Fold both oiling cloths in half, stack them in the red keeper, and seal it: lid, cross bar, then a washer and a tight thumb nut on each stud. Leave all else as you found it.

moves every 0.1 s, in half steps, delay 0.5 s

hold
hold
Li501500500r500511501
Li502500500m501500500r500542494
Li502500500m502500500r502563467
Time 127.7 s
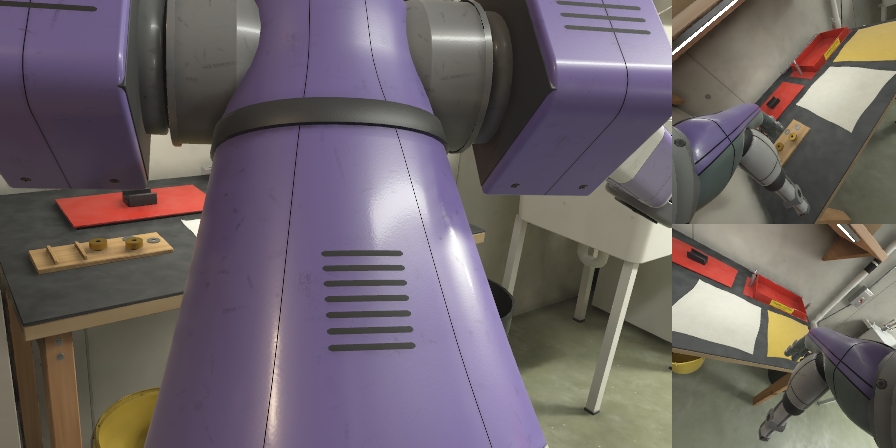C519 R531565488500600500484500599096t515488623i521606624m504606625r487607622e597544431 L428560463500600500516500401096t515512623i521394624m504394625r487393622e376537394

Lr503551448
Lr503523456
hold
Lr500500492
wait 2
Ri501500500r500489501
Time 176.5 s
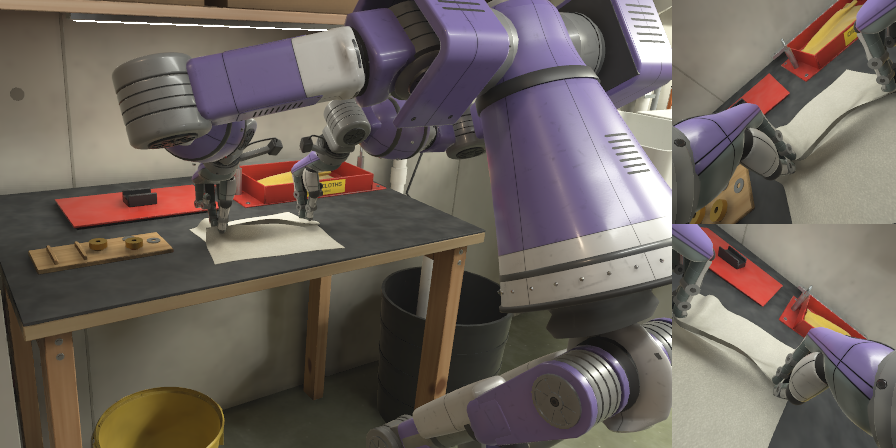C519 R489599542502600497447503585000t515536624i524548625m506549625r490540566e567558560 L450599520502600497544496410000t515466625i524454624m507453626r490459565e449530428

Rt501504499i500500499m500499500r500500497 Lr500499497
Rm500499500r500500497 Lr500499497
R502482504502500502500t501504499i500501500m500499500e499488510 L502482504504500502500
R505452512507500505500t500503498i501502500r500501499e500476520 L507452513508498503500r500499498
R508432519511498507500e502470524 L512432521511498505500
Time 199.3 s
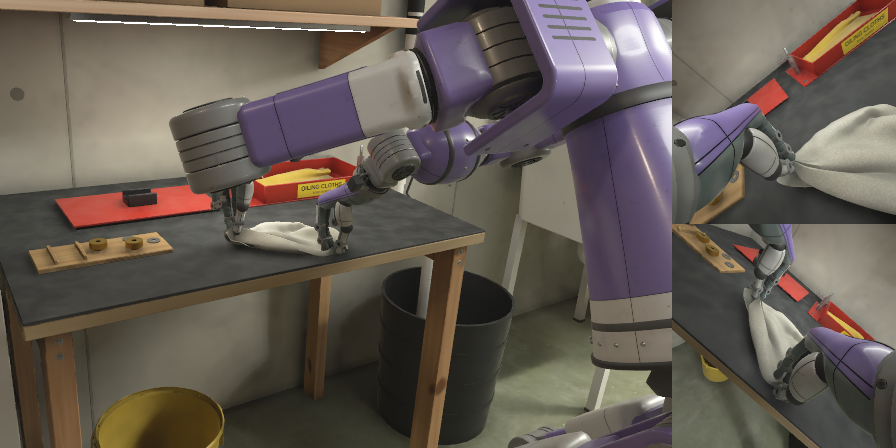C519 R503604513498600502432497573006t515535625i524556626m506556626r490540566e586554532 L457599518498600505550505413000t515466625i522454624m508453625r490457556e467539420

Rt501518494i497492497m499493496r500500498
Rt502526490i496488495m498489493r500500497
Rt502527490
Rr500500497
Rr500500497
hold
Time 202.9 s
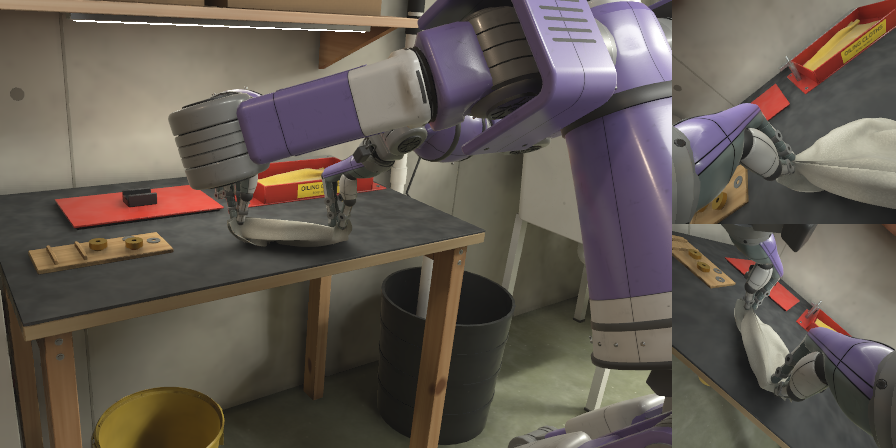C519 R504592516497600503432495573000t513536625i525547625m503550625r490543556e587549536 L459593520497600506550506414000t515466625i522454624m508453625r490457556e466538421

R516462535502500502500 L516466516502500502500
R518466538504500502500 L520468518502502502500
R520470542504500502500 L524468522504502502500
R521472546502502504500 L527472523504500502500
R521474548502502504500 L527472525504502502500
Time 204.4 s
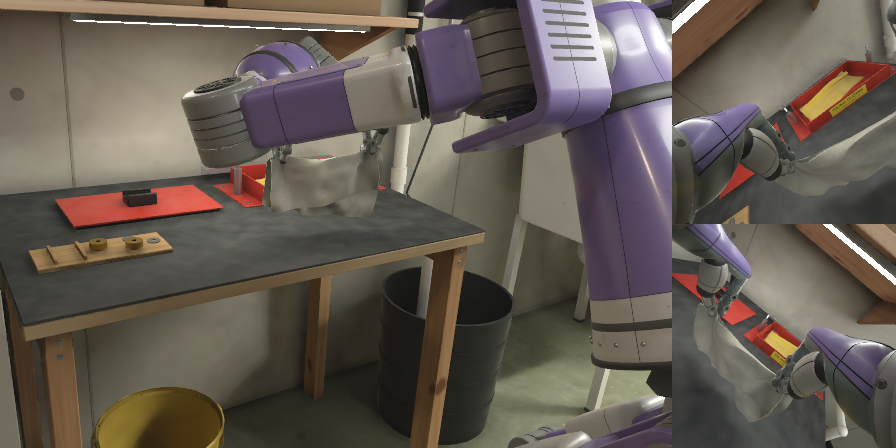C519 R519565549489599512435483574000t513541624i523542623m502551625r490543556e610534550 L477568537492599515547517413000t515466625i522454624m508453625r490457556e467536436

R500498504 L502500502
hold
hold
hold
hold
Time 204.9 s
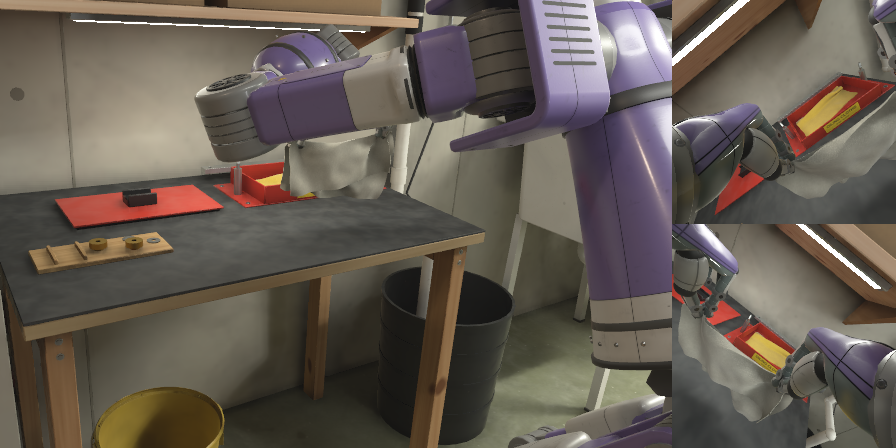C519 R525560561487598515436480574000t513541624i523542623m502551625r490543556e620531552 L484562543491598518546520413000t515466625i522454624m508453625r490457556e469536445

hold
hold
hold
hold
hold
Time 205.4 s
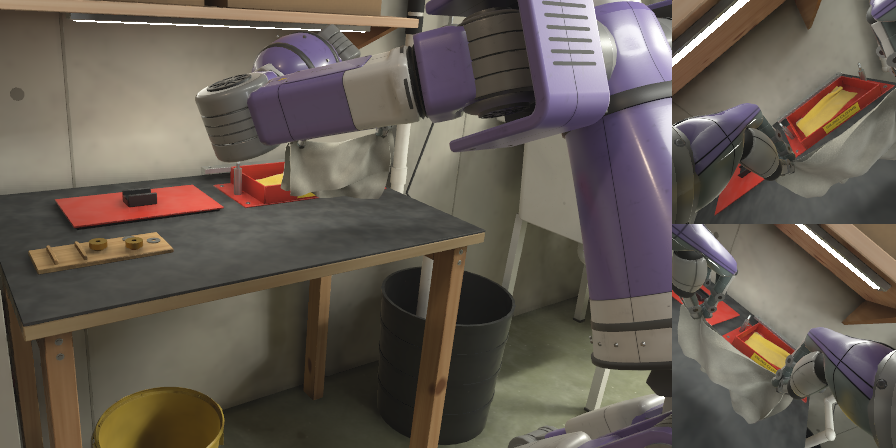C519 R524559561487598515436480574000t513541624i523542623m502551625r490543556e620531552 L484562543491598518546520413000t515466625i522454624m508453625r490457556e469536446

hold
R505516491 L504512496
R510534483498500498500 L507524491
R510538481 L507528489498500498500
R510538479498500498500e508512497 L507528491
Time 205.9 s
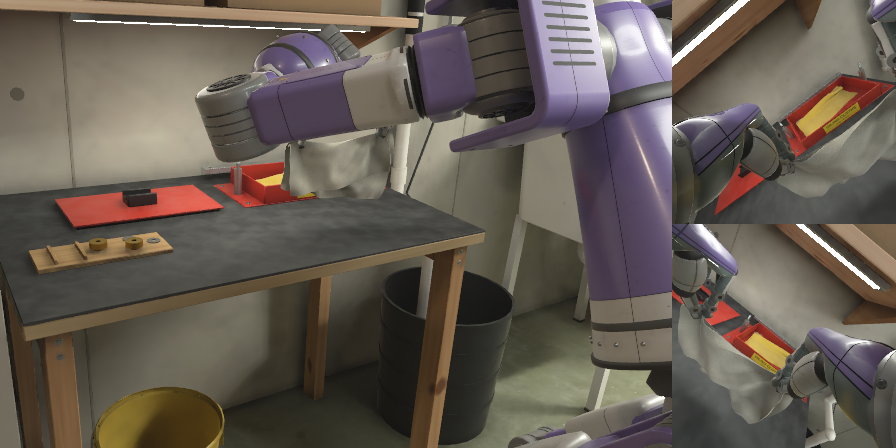C519 R524560561487598515436480574000t513541624i523542623m502551625r490543556e620531552 L484562543491598518546520413000t515466625i522454624m508453625r490457556e469536446

R512536479498500498500 L509528491498500498500e499506492
R516534476498500496500 L511528489e499504492
R517528472498500496500 L511526487498500500500
R519522468496500496500 L510526485496500498500
R521520466 L514522484
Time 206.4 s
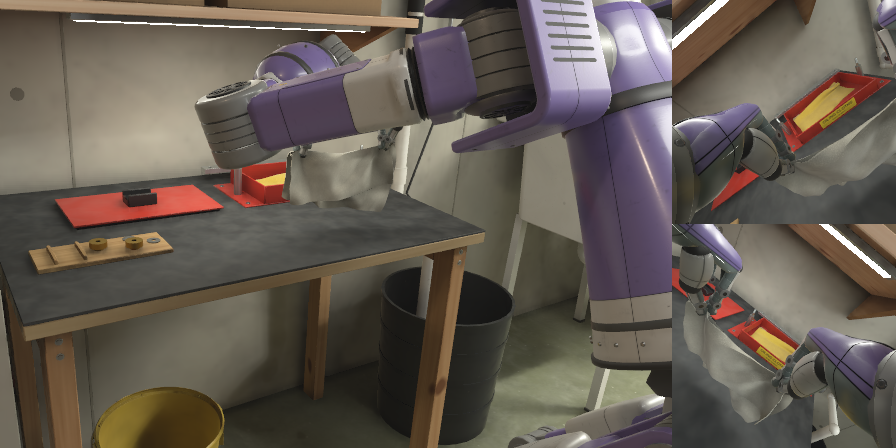C519 R526566557487598514436481574000t513541624i523542623m502551625r490543556e621534551 L485567542491598517546519413000t515466625i522454624m508453625r490457556e469538444

R521518466496500496500 L518518482498500498500
R520516464 L518514482496500498500
R520516464498500496500 L518512482496500498500
R521518466496500496500 L520514480496500498500
R521518466496500496500 L522512480496500498500
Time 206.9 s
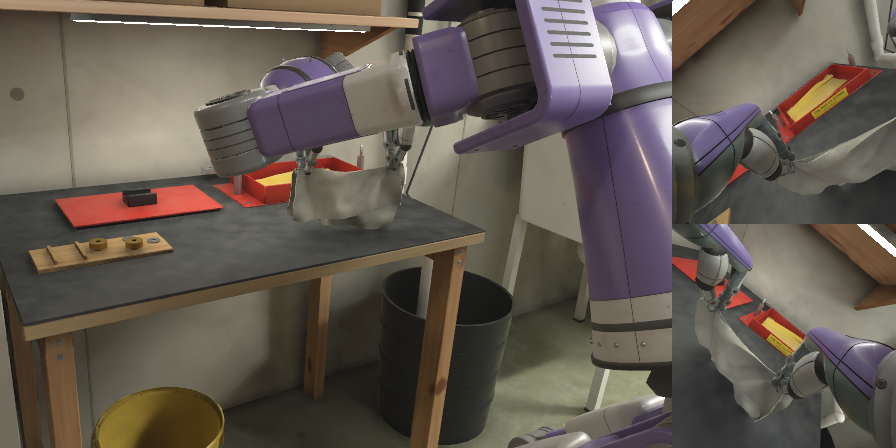C519 R531574549490599511435485575000t513541624i523542623m502551625r490543556e623537550 L488574538492599515546517413000t515466625i522454624m508453625r490457556e469540442

R521518466496500496500e504506498 L520512480496500498500
R521518466496500496500 L520512482
R519518466495500494500 L520514482498500496500
R519520466495500494500 L520516484496500496500
R515526474496500496500 L519518486496500498500
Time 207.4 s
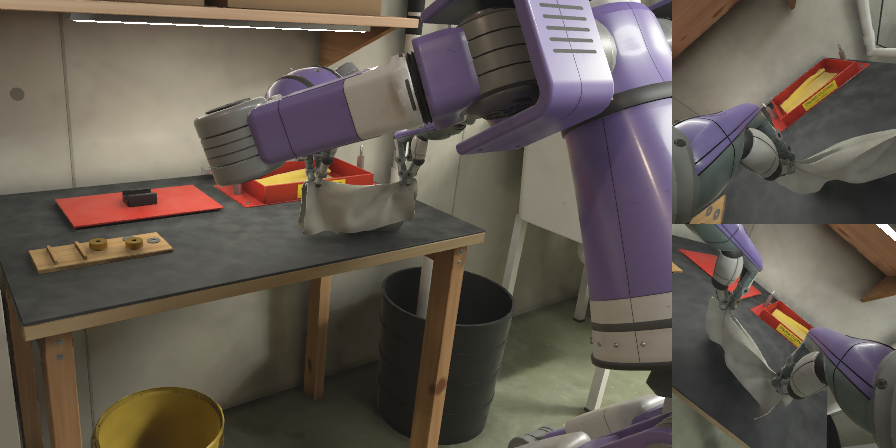C519 R537579539493599508435489575000t513541624i523542623m502551625r490543556e625541549 L494578533494599512546513412000t515466625i522454624m508453625r490457556e470542440

R510532483496500496500 L517522488496500498500
R505534489 L511524493496500498500
R502534496498500498500 L506524497
R502536498498500498500e503510494 L502524500498500498500
R502536498498500498500e504508496 L502524500
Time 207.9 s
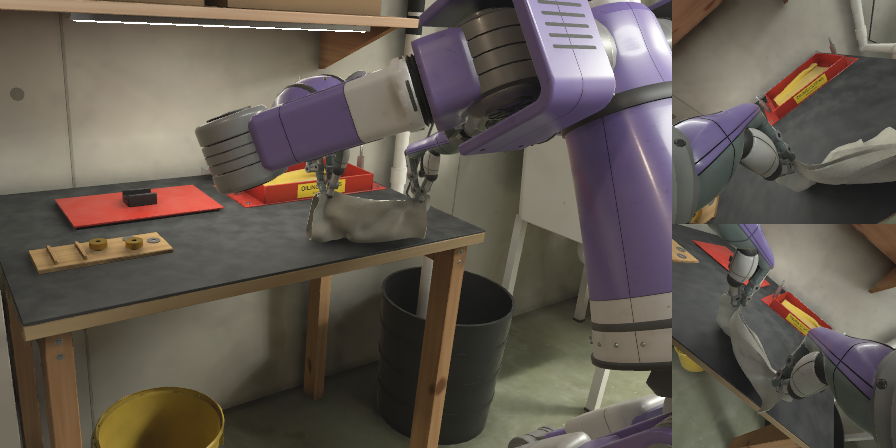C519 R542584530496600504435495575000t513541624i523542623m502551625r490543556e626544547 L499582528496600509547510412000t515466625i522454624m508453625r490457556e470545439

R500536498 L502524502
R500536496498500498500 L500526502498500500500e502504502
R500534498 L500526500498500498500
R502534498498500498500 L500522500498500498500
R502520498 L500514500
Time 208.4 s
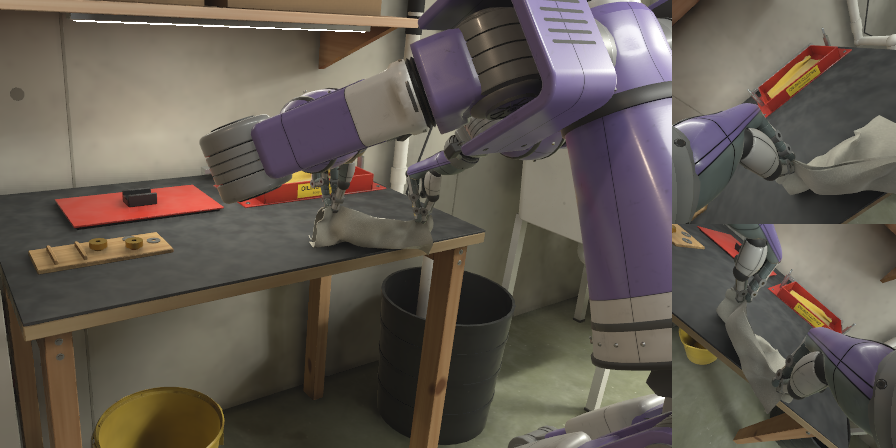C519 R543594528499600502435498576000t513541624i523542623m502551625r490543556e627548545 L501589526497600506547507412000t515466625i522454624m508453625r490457556e472547439

hold
R500500500 L502502500
hold
L500500500
hold
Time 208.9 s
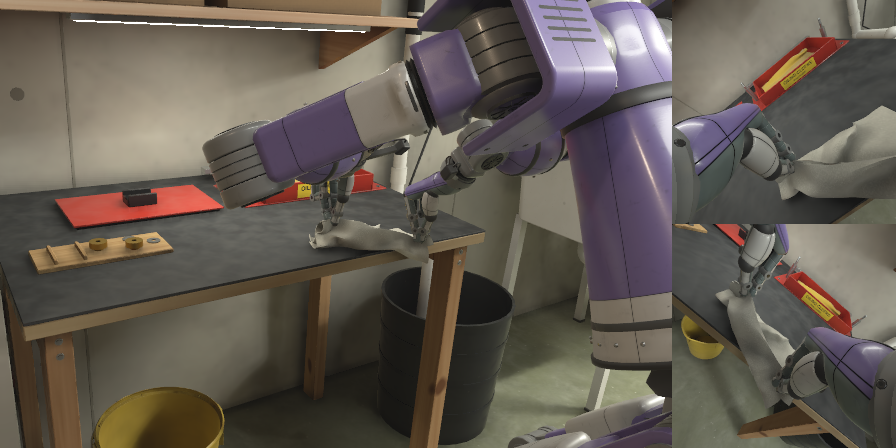C519 R544603527501600500435501576000t513541624i523542623m502551625r490543556e628552543 L502595526498600504547505412000t515466625i522454624m508453625r490457556e473549438

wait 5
R497488506
R491476513
R486482522
R483496526
R481506528e492492505
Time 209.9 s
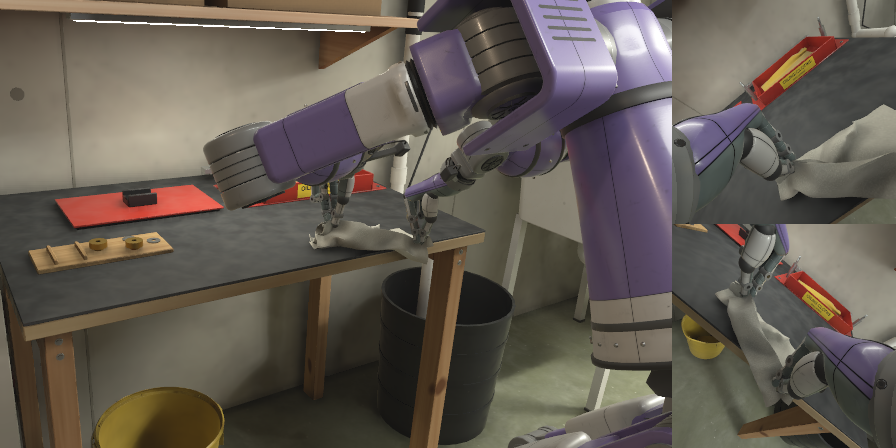C519 R544603527500600500435500576000t513541624i523542623m502551625r490543556e628552543 L502595526498600504547505412000t515466625i522454624m508453625r490457556e473550439

R483508526e492492505
R490506517
hold
hold
hold
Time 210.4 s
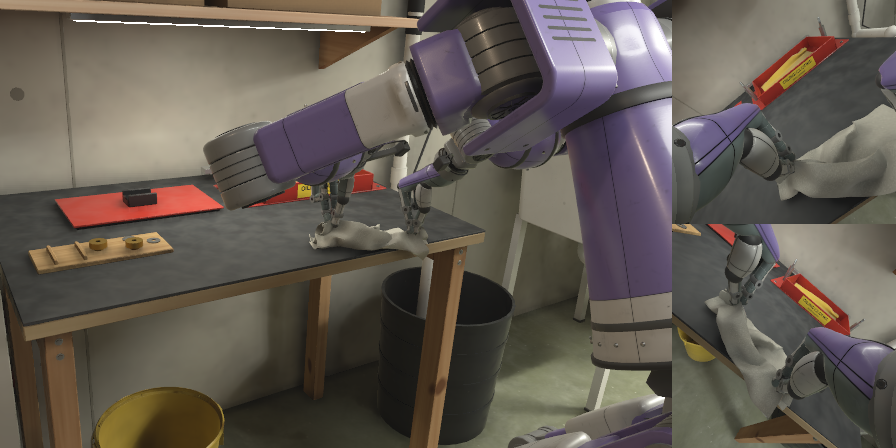C519 R540600532500600500435501576000t513541624i523542623m502551625r490543556e626550544 L502595526498600504547505412000t515466625i522454624m508453625r490457556e473550439

hold
hold
hold
hold
hold
